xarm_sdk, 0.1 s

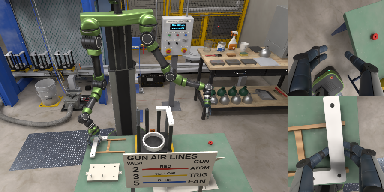R 448 -313 24, 34 -7 -94, -21 -98 0, 30, tips 0 -23 144, 12 24 146, -12 24 146. L 424 673 106, 32 9 -94, 77 -61 20, 43, tips 0 31 145, 12 -30 146, -12 -30 146. Base. Camera 1596 -158 1221, -81 18 -56, 23 97 -2
right.set_servo_cartesian([448.2, -312.6, 24.5, 179.9, -20.1, -12.1])
right.set_gripper_position(199)
right.move_thumb(0.0, -22.8, 144.0)
right.move_index(11.5, 23.8, 146.0)
right.move_middle(-11.5, 23.9, 146.3)
left.set_servo_cartesian([424.5, 673.0, 105.7, 168.0, -15.1, 54.7])
left.set_gripper_position(291)
left.move_thumb(0.0, 30.8, 145.4)
left.move_index(11.5, -29.5, 146.4)
left.move_middle(-11.5, -29.6, 146.2)
base.move(0.0, 0.0, 0.0)

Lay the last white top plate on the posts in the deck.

right.set_servo_cartesian([450.9, -301.6, 56.4, 180.0, -20.1, -12.1])
right.set_gripper_position(99)
right.move_thumb(0.0, 4.7, 131.3)
right.move_index(11.5, -0.2, 137.0)
right.move_middle(-11.5, -1.0, 137.3)
left.set_servo_cartesian([424.5, 672.9, 105.8, 168.0, -15.1, 54.7])
left.set_gripper_position(294)
left.move_thumb(0.0, 30.8, 145.3)
left.move_index(11.5, -29.6, 146.3)
left.move_middle(-11.5, -29.9, 146.2)
base.move(0.1, 0.0, 0.0)
